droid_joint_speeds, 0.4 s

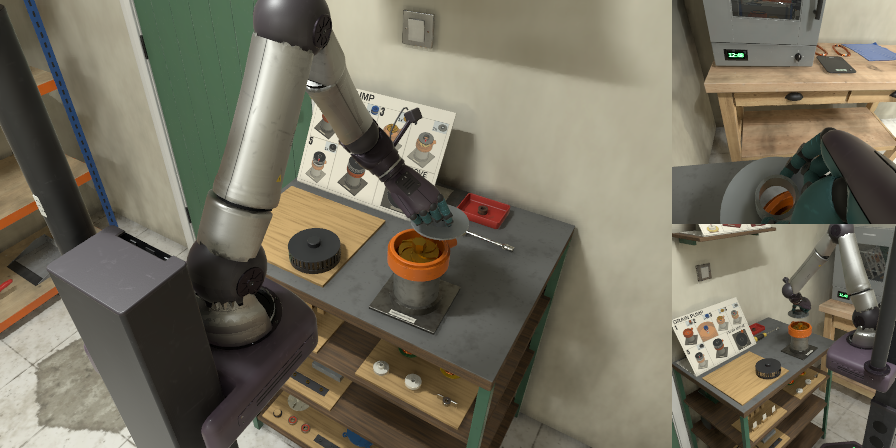R joints 9 29 13 114 112 -59 -2, 498 -141 232, 46 -23 -86, -44 -90 0, 26, tips 15 17 124, 14 72 125, 7 45 62, -10 42 56, -22 42 51. Torso joints 813. Base. Camera -318 -475 896, 64 46 -62, 56 -83 -4

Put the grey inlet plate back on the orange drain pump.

[-0.08, 0.02, 0.01, 0.23, -0.20, 0.12, 0.26, 0.89, 0.000, 0.000, 0.000, 0.000, 0.000, 0.000, 0.000, 0.000, 0.000, 0.000, 0.000, 0.000, 0.000, 0.000, 0.000, 0.000, 0.000, 0.000, 0.000]
